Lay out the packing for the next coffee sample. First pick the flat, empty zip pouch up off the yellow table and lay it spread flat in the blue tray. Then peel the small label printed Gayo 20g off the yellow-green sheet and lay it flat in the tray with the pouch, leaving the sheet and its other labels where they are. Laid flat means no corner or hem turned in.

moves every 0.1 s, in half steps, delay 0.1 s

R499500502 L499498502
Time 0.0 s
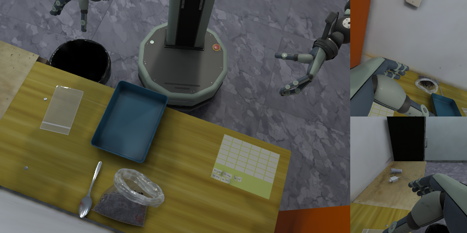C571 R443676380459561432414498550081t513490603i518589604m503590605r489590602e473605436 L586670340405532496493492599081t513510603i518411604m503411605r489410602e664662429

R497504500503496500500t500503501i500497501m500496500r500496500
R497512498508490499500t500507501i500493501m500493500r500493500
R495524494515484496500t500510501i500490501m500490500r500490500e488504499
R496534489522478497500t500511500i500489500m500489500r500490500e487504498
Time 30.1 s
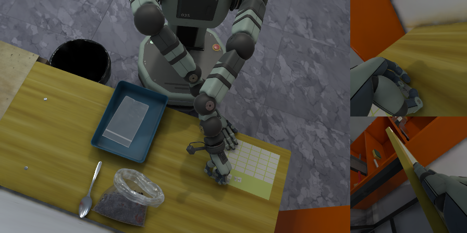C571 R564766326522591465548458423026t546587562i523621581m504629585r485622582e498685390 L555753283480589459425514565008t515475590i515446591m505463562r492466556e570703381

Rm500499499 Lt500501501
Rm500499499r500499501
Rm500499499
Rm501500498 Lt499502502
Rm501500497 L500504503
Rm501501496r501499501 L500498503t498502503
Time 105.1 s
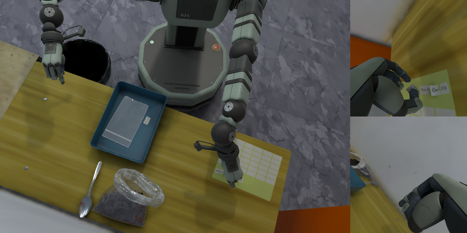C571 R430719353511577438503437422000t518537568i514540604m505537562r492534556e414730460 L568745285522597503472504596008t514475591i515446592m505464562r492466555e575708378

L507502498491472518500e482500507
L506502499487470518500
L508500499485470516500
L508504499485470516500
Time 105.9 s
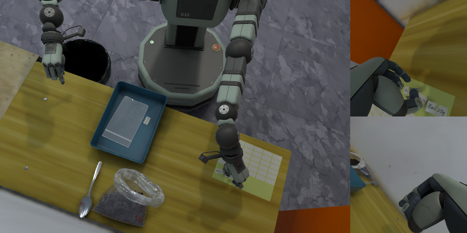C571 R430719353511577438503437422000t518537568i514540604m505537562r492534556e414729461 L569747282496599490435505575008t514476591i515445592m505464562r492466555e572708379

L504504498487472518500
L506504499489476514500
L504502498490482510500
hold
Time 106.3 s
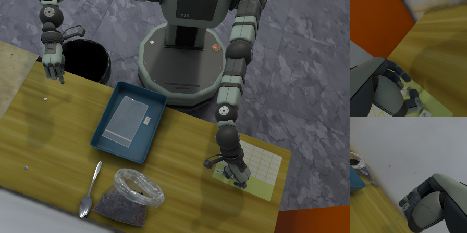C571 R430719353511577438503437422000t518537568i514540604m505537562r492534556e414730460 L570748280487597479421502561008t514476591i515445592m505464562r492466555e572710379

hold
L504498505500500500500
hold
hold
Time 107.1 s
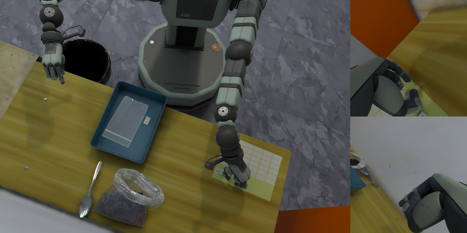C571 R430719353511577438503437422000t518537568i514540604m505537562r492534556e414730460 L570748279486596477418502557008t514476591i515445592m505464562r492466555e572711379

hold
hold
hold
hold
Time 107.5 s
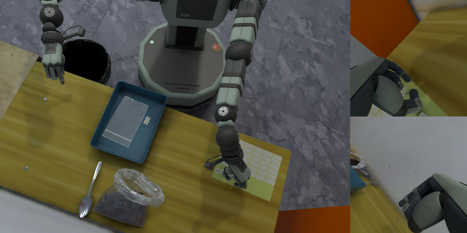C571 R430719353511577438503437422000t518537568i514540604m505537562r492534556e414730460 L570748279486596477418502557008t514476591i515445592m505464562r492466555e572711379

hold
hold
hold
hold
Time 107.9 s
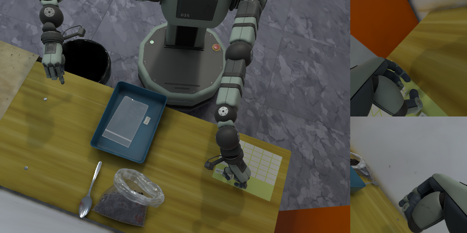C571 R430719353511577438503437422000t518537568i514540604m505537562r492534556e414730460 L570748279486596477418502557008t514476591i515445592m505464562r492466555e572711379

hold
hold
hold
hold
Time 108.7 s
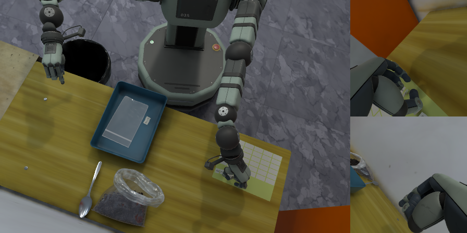C571 R430719353511577438503437422000t518537568i514540604m505537562r492534556e414730460 L570748279486596477418502557008t514476591i515445592m505464562r492466555e572711379

hold
hold
hold
hold
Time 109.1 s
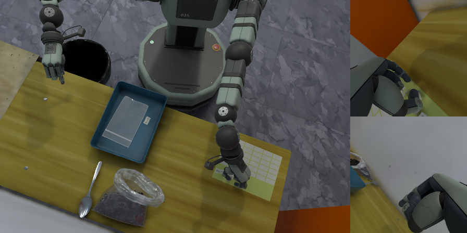C571 R430719353511577438503437422000t518537568i514540604m505537562r492534556e414730460 L570748279486596477418502557008t514476591i515445592m505464562r492466555e572711379

hold
hold
hold
hold
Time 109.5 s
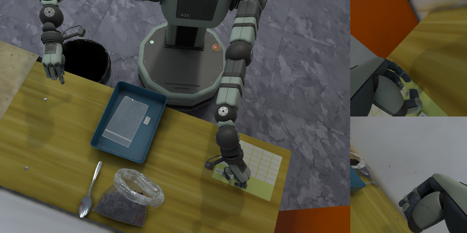C571 R430719353511577438503437422000t518537568i514540604m505537562r492534556e414730460 L570748279486596477418502557008t514476591i515445592m505464562r492466555e572711379

hold
hold
hold
hold
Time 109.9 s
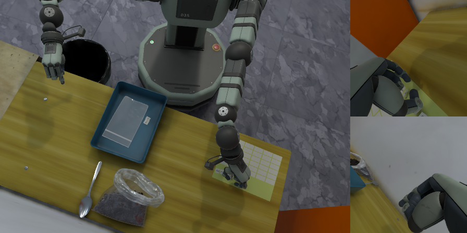C571 R430719353511577438503437422000t518537568i514540604m505537562r492534556e414730460 L570748279486596477418502557008t514476591i515445592m505464562r492466555e572711379

hold
hold
hold
hold
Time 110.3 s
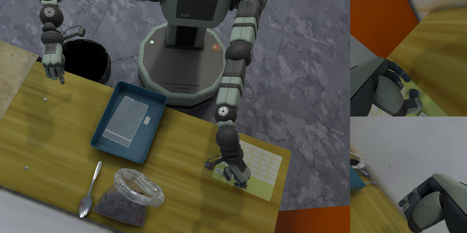C571 R430719353511577438503437422000t518537568i514540604m505537562r492534556e414730460 L570748279486596477418502557008t514476591i515445592m505464562r492466555e572711379

hold
hold
hold
hold
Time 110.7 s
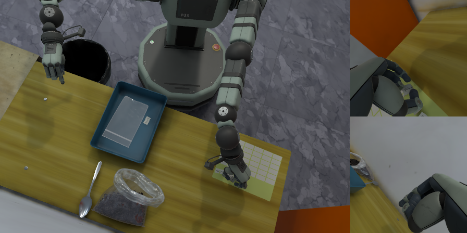C571 R430719353511577438503437422000t518537568i514540604m505537562r492534556e414730460 L570748279486596477418502557008t514476591i515445592m505464562r492466555e572711379

hold
hold
hold
hold
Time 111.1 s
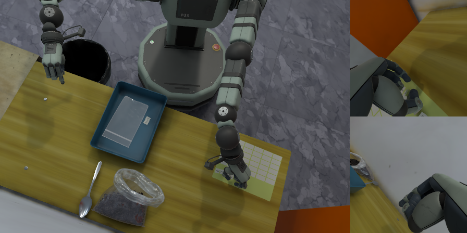C571 R430719353511577438503437422000t518537568i514540604m505537562r492534556e414730460 L570748279486596477418502557008t514476591i515445592m505464562r492466555e572711379

hold
hold
hold
hold
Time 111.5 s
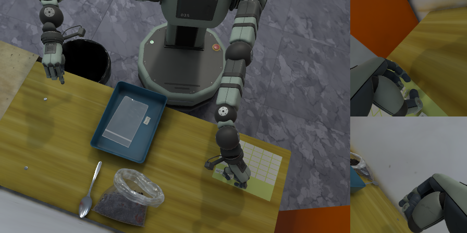C571 R430719353511577438503437422000t518537568i514540604m505537562r492534556e414730460 L570748279486596477418502557008t514476591i515445592m505464562r492466555e572711379

hold
hold
hold
hold
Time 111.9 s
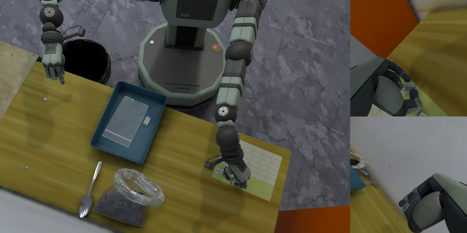C571 R430719353511577438503437422000t518537568i514540604m505537562r492534556e414730460 L570748279486596477418502557008t514476591i515445592m505464562r492466555e572711379

hold
hold
hold
hold
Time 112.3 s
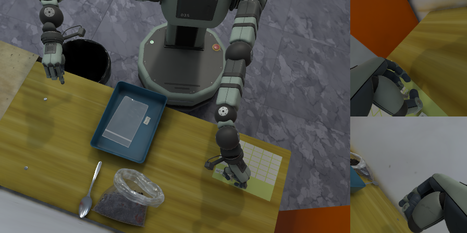C571 R430719353511577438503437422000t518537568i514540604m505537562r492534556e414730460 L570748279486596477418502557008t514476591i515445592m505464562r492466555e572711379

hold
hold
hold
hold
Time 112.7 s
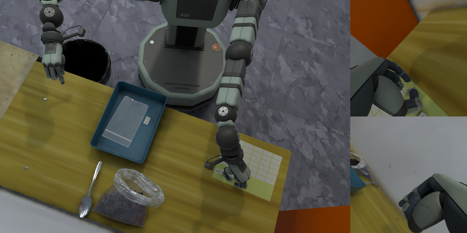C571 R430719353511577438503437422000t518537568i514540604m505537562r492534556e414730460 L570748279486596477418502557008t514476591i515445592m505464562r492466555e572711379

hold
hold
hold
hold
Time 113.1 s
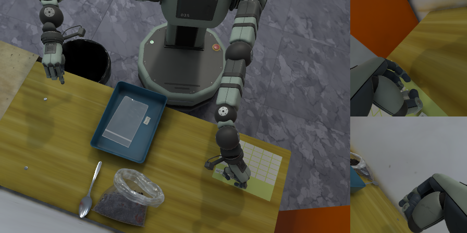C571 R430719353511577438503437422000t518537568i514540604m505537562r492534556e414730460 L570748279486596477418502557008t514476591i515445592m505464562r492466555e572711379

hold
hold
hold
hold
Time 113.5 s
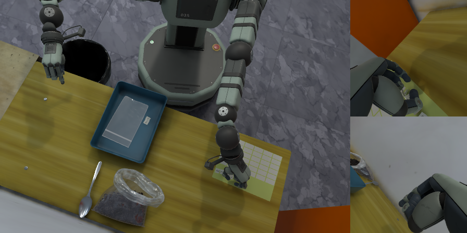C571 R430719353511577438503437422000t518537568i514540604m505537562r492534556e414730460 L570748279486596477418502557008t514476591i515445592m505464562r492466555e572711379

hold
hold
hold
hold
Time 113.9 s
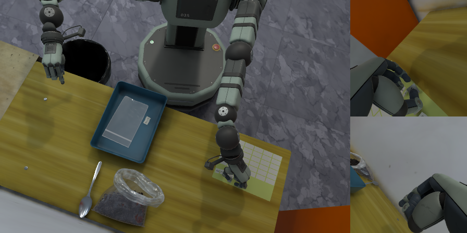C571 R430719353511577438503437422000t518537568i514540604m505537562r492534556e414730460 L570748279486596477418502557008t514476591i515445592m505464562r492466555e572711379

hold
hold
hold
hold
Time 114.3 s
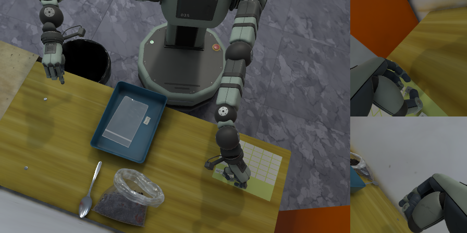C571 R430719353511577438503437422000t518537568i514540604m505537562r492534556e414730460 L570748279486596477418502557008t514476591i515445592m505464562r492466555e572711379

hold
hold
hold
L486494505500506497500
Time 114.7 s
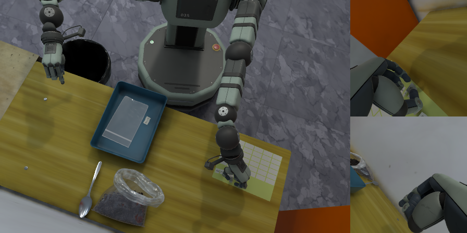C571 R430719353511577438503437422000t518537568i514540604m505537562r492534556e414730460 L570748279486596477418502557008t514476591i515445592m505464562r492466555e572711379

L470490507501514496500
L453488513500522493500e478510506
L444486518501528488500e470508510
L448492529505532486500e465500514
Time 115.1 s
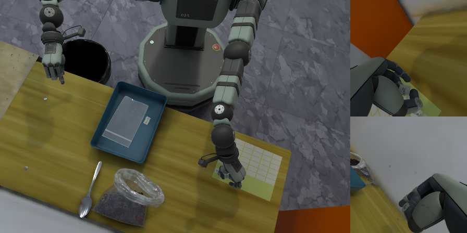C571 R430718353511577438503437422000t518537568i514540604m505537562r492534556e414729460 L564746280487597478424505565008t514476591i515445592m505464562r492466555e570712379

L463496537509530484500e466468519
L468502546510530483500e471434526
L471506553510530483500e482424527
L471506553510528483500e495438524
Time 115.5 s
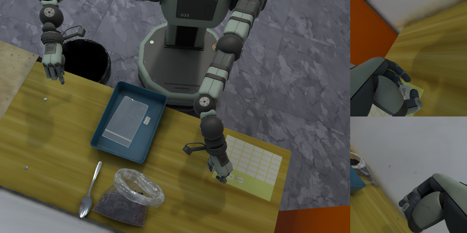C571 R430719353511577438503437422000t518537568i514540604m505537562r492534556e414730460 L554746286494599486440508580008t514476591i515445592m505464562r492466555e563705383

L475506546511526486500
L483508537510520490500
L492508527508512493500
L496510519506508495500e499500502
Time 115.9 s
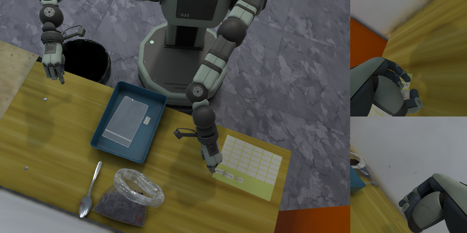C571 R430719353511577438503437422000t518537568i514540604m505537562r492534556e414729460 L549747296503600494457507590008t514476591i515445592m505464562r492466555e562693388

L497512518506506495500e498506499
L500512517506504495500e498508499
L502510517505504496500
L502506511
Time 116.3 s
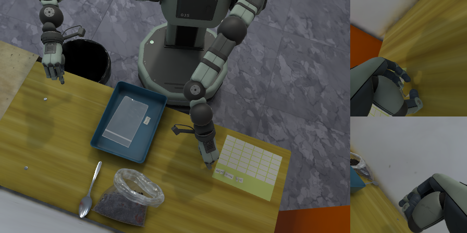C571 R430719353511577438503437422000t518537568i514540604m505537562r492534556e414729460 L548750299507600498461505592008t514476591i515445592m505464562r492466555e562692388

L502500507501500498500
hold
L502500501500500500500
L502498501
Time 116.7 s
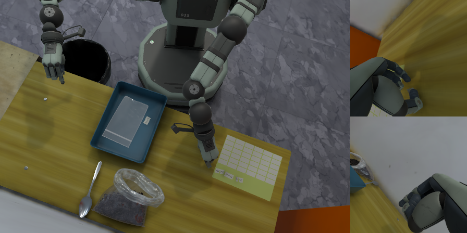C571 R430719353511577438503437422000t518537568i514540604m505537562r492534556e414729460 L548751301508600499462504593008t514476591i515445592m505464562r492466555e562692388

hold
hold
hold
hold
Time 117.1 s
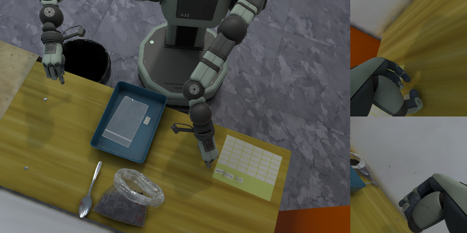C571 R430719353511577438503437422000t518537568i514540604m505537562r492534556e414729460 L548751301508600499462504593008t514476591i515445592m505464562r492466555e562692388

hold
L500502500499500502500t500502500i499498500
L498506496499500504500
L498508496498500506500t500503500i500497500
L498508496i500498500
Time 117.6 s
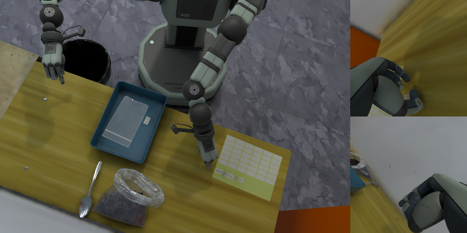C571 R430719353511577438503437422000t518537568i514540604m505537562r492534556e414729460 L547751300507600499462503593010t514477591i514444592m505464562r492466555e562693388

L497506500498500503500t500502500
L496506502498500506500
hold
hold
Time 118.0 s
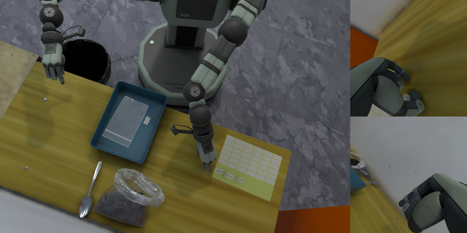C571 R430719353511577438503437422000t518537568i514540604m505537562r492534556e414729460 L546753299503600498462504593013t514479590i514442592m505464562r492466555e563693387

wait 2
L502498501
Le502520491
Le504526488
L502500501497498500500
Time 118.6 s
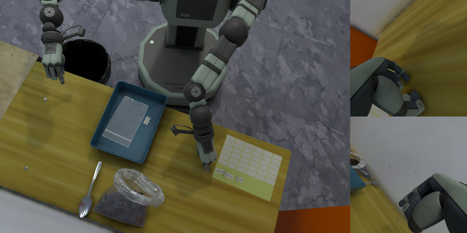C571 R430719353511577438503437422000t518537568i514540604m505537562r492534556e414729460 L546753299503600497462503593014t514479591i514442592m505464562r492466555e563694386

L493498502493496502500
L486496505492494504500e488512499
L484496508493492502500
L484500511496490502500
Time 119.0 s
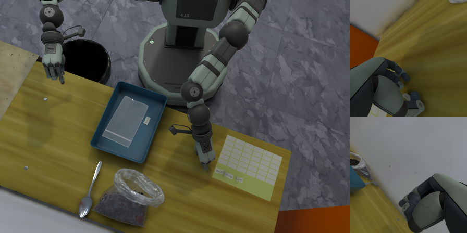C571 R430719353511577438503437422000t518537568i514540604m505537562r492534556e414729460 L544753299501600494460506591014t514479591i514442592m505464562r492466555e564696386

L486498515498490503500
L490498520499490504500
L496498522499490504500
L500500523498490503500
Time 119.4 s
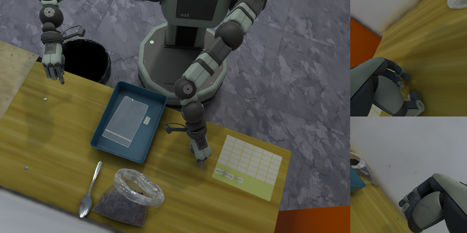C571 R430719353511577438503437422000t518537568i514540604m505537562r492534556e414729460 L541753301500600492453507588014t514479591i514442592m505464562r492466555e561697387

L505500524498490503500
L508498523498492503500
L510496523498492503500
L513498522498492503500
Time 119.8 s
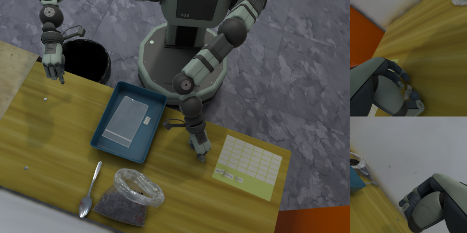C571 R430719353511577438503437422000t518537568i514540604m505537562r492534556e414729460 L541753306498600490447507585014t514479591i514442592m505464562r492466555e563693387

L510498523500492503500
L507500520500494503500
L505498514
L504498505
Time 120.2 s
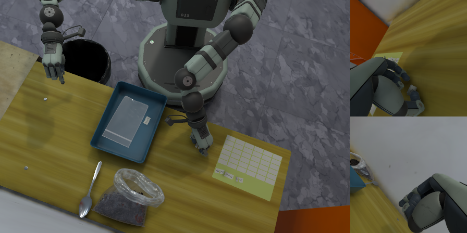C571 R430719353511577438503437422000t518537568i514540604m505537562r492534556e414729460 L543753310497599489443507582014t514479591i514442592m505464562r492466555e566689388

hold
hold
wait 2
L502500501
hold
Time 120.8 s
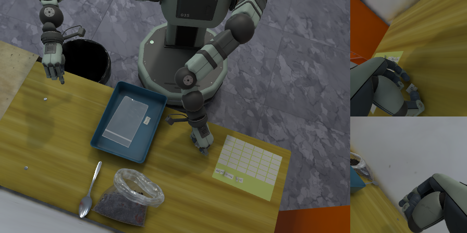C571 R430719353511577438503437422000t518537568i514540604m505537562r492534556e414729460 L543753310496599489443507582014t514479591i514442592m505464562r492466555e567688388

hold
hold
L501498506490500500500t500498500i500502500
L500498507480502500500t500497499i500503499
L498498509479502502500t500499500i500501500
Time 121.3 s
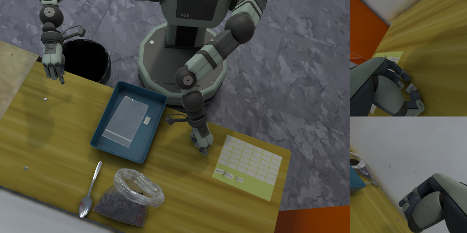C571 R430719353511577438503437422000t518537568i514540604m505537562r492534556e414729460 L543753310497599487443509581013t514479591i514442592m505464562r492466555e567688388

L497498508485502506500t500496500i500504500
L497500508493502512500i500505500
L500500507502502514500
L500500507508500516500t500498500i500505500
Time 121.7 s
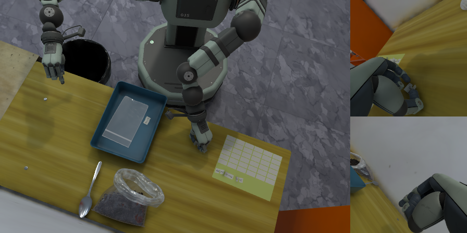C571 R430719353511577438503437422000t518537568i514540604m505537562r492534556e414729460 L542753311492597476443515581008t514475590i515446592m505464562r492466555e571685388

L498500506510500513500t500498500i500504500
L499500504508500509500t500498500
Lt500498500i500502500
Lt500497500
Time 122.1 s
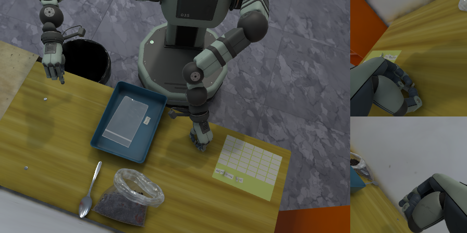C571 R430719353511577438503437422000t518537568i514540604m505537562r492534556e414729460 L541754312483597482443506582003t514473591i515451592m505464562r492466555e576684387

Lt500499499i500502499
Lt501498499i501504499m500500498r500500498
L500498503502500501500t500498500i500503500m500500501r501500500
L499498504505500504500t500496500i501504500m500500501r500500501
L500498503505500504500i500503500r500500501
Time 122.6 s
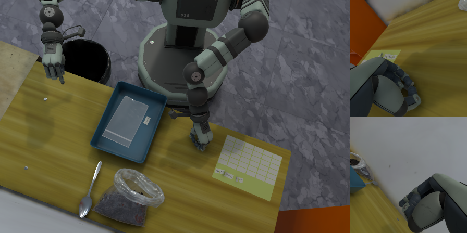C571 R430719353511577438503437422000t518537568i514540604m505537562r492534556e414729460 L541754312483597483443504582000t515470590i516454591m505464561r492466554e576684387

Lt500496500i501505499
Lt500496500
Li501505498
Lt500499499i500502498
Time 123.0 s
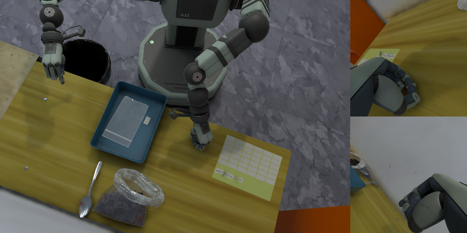C571 R430719353511577438503437422000t518537568i514540604m505537562r492534556e414729460 L540753313481597485443502582000t515467591i516457592m505464562r492466556e576684387

Lt501496498i501505497m500500498r500500498
Lm500500497
Lr500500497
Lt500496498m500500497
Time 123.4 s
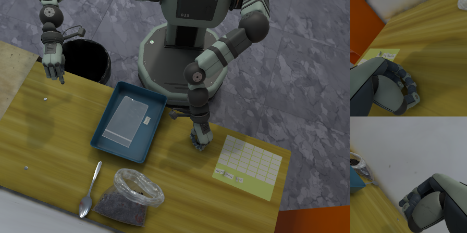C571 R430719353511577438503437422000t518537568i514540604m505537562r492534556e414729460 L541753313481597485443502582000t515467591i517458592m505464560r492466553e576684387

Lm500500497r500500498
L503496502r500500498
L503492502m500500498
L504486501498498499500m500499498r500499498
L505482496497496498500
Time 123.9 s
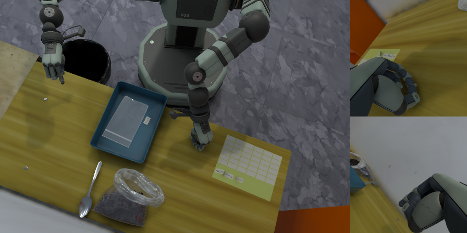C571 R430719353511577438503437422000t518537568i514540604m505537562r492534556e414729460 L541753313481597485443502582000t515467591i517458592m505464557r492466551e576684387

L508482493496496499500
L508484493496496499500
L508488496
hold
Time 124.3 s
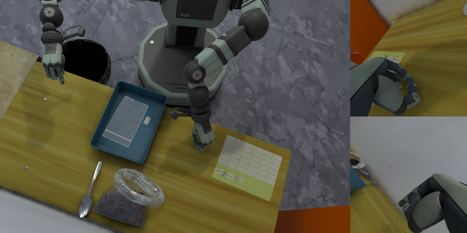C571 R430719353511577438503437422000t518537568i514540604m505537562r492534556e414729460 L542750311483597482440505580000t515467591i517458592m505463555r492465550e575683387

hold
hold
L510496483498496499500
L520494463497490500500
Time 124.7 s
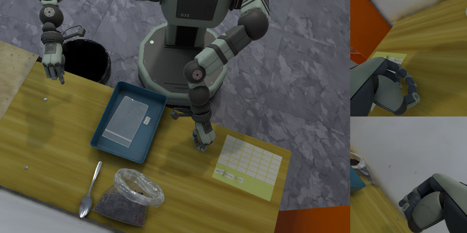C571 R430719353511577438503437422000t518537568i514540604m505537562r492534556e414729460 L542749311483597481440505580000t515467591i517458592m505463555r492465550e575683388

L529492437497484500500
L539490424496480502500
L537490433496482502500
L534492451497486500500e456562495
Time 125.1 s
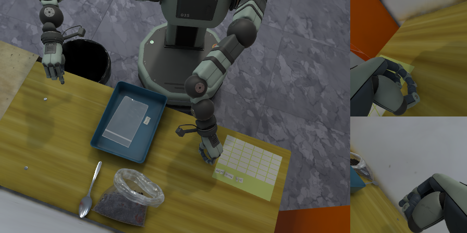C571 R430719353511577438503437422000t518537568i514540604m505537562r492534556e414729460 L549747297485596478431506572000t515467591i517458592m505463555r492465550e569691385

L533494460497488500500e464566495
L533494462496488502500e477574490
L540500460497486500500e498568486
L553502459500484500500
